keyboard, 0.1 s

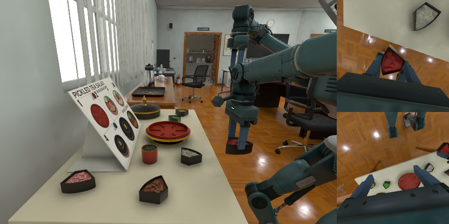R 300 28 806, 0 100 0, -12 0 -99, 110. L 219 246 506, 0 100 0, -9 0 100, 57. Base. Camera 359, 0 29 96, 100 -1 0

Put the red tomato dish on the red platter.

L> x10 B 13 -6 -0.3
